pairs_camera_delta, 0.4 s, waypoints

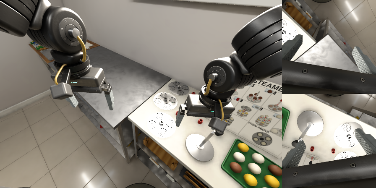R 190 104 386, 0 71 70, -100 -7 7, 110. L -152 32 349, 0 71 70, -100 -6 7, 110. Base. Camera 583, 0 -71 -70

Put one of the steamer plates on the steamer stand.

R: position x=+0 y=+0 z=+0 | L: position x=+0 y=+0 z=-1 rotation rx=+0.1 ry=+0.0 rz=+0.0 | base forward=+0 left=+0 turn_left=-14.2
